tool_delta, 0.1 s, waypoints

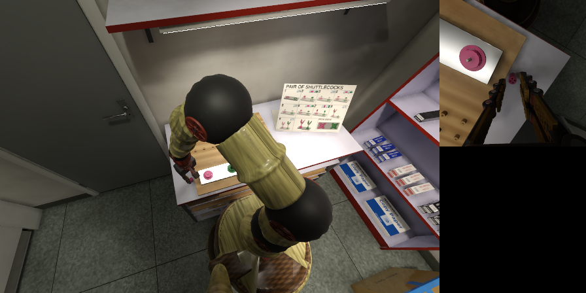R -154 840 325, 0 100 0, -68 0 -73, 29. Camera 901, 0 85 52, 100 0 0

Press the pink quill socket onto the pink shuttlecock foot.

R500500520
